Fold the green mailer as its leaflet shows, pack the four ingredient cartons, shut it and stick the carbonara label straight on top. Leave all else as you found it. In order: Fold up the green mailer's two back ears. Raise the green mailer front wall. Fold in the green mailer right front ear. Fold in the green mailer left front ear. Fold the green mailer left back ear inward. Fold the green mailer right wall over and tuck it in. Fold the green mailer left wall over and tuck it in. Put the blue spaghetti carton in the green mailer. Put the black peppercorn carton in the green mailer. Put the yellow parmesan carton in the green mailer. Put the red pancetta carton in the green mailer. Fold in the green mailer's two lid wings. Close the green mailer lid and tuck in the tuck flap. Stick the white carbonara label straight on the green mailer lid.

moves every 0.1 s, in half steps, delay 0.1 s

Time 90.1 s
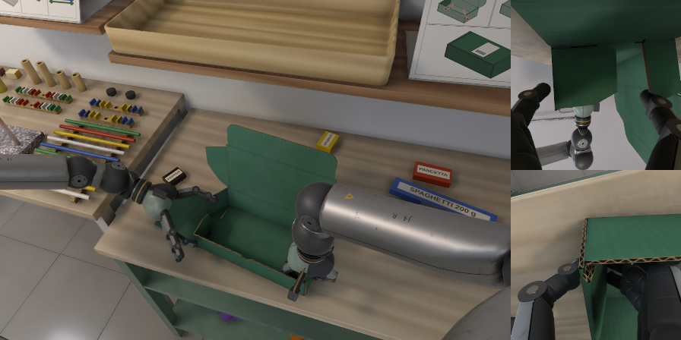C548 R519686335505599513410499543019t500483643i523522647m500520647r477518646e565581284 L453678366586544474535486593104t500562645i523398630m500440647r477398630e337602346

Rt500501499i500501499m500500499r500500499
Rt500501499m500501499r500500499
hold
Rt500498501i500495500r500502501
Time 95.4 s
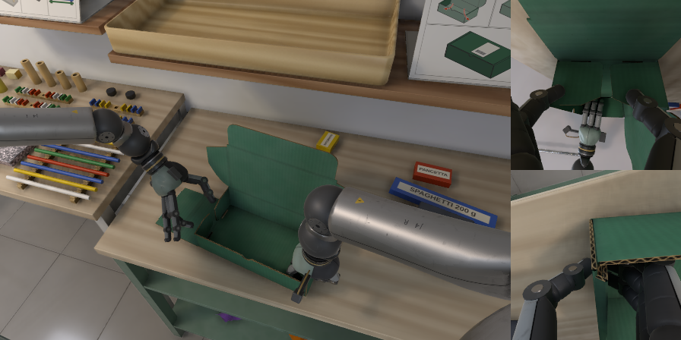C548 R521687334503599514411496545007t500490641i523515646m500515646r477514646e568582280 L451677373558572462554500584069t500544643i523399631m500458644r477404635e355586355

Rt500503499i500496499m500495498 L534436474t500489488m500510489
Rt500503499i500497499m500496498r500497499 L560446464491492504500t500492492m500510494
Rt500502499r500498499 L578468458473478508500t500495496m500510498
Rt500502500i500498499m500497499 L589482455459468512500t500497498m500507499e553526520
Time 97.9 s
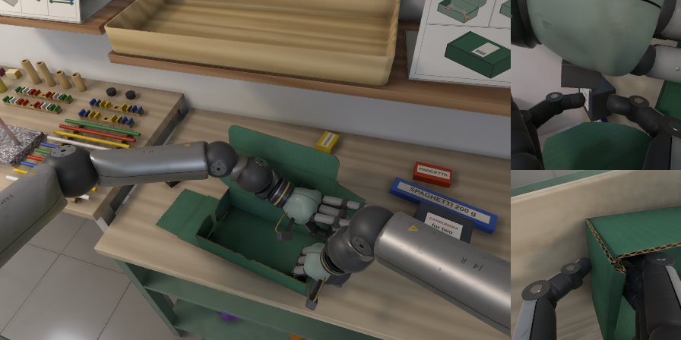C548 R521686334483596524412475541011t500487643i523517647m500516647r477515647e577587265 L535663344581544461463590524022t500521629i523400631m500481631r477401632e402617356

hold
hold
hold
L498510496
L499522498
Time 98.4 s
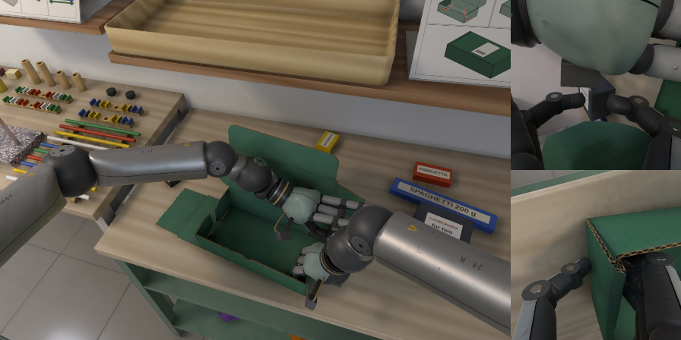C548 R521686334483596524412475541011t500487643i523517647m500516647r477515647e577587265 L535663344581544461463590524022t500521629i523400631m500481631r477401632e402617356

L499526498
Rt500502499i500499499 L497524499
L497530499
Rm500499500 L498534501t500506503
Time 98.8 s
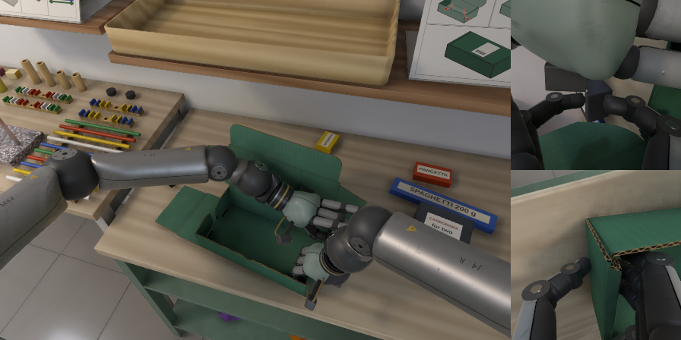C548 R521686334484596524412475541012t500486644i523516647m500516647r477515647e577587265 L535666344581544461463590525017t500516627i523400631m500481631r477401632e403619356

Rr500499499 Lt500509504
Lt500510505
Rm500498499 Lt500511505
Lt500513505
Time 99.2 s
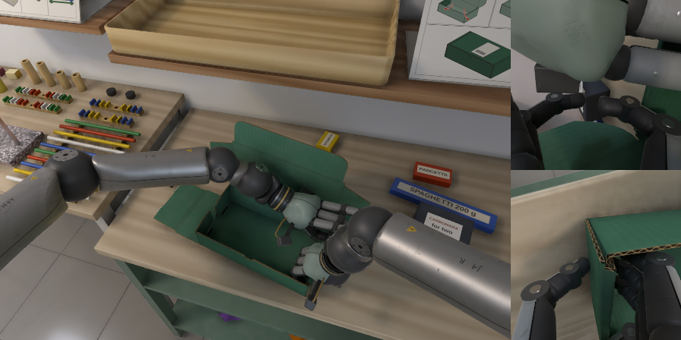C548 R521686334484596524412475541012t500485644i523516646m500515647r477514646e577587265 L535667344581545462462589525012t500511625i523400631m500481631r477401632e403619356

Ri500500501 Lt500514506
Rt500503499i500499499r500500501 Lt500516506
Rt500501500i500499500m500499500r500501500 Lt500518507
Rt500499500i500500499m500501500 Lt500519506
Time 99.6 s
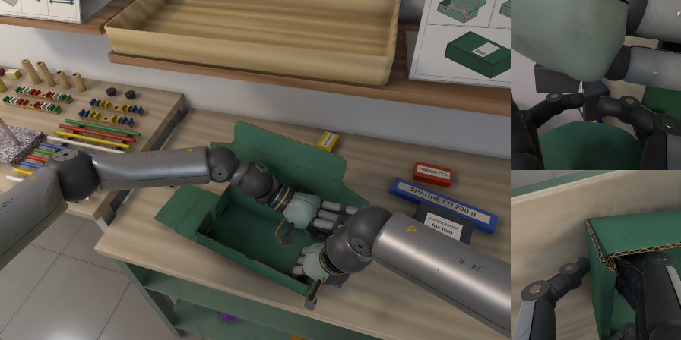C548 R521686334484596524412475541012t500485644i523516647m500515647r477514646e577587265 L535667344581545462462589525013t500512625i523400631m500481631r477401632e403619356

Ri500501500 Lt500521506
Rt500499500i500502500m500502500r500501500 Lt500521506
Rt500499500i500502500m500502500r500502500 Lt500521506
Rt500497500i500504500m500504500r500504500 Lt500521506
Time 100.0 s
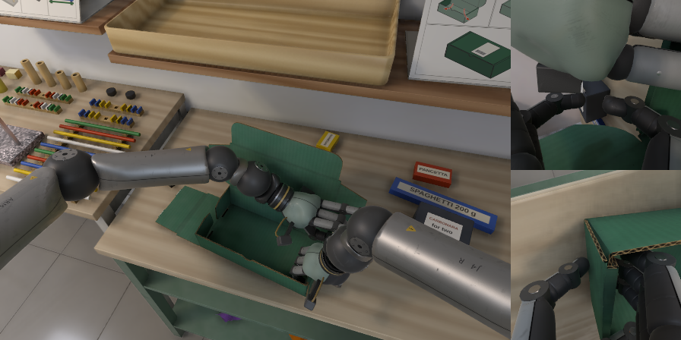C548 R521686334484596524412475541014t500484644i523517646m500516647r477515646e577587265 L535667344581545462462589526018t500517626i523400631m500481631r477401632e403618356

Rt500493500i500506500m500507500r500507500 Lt500520506
Lt500520506
Rt500494500 Lt500520506
hold
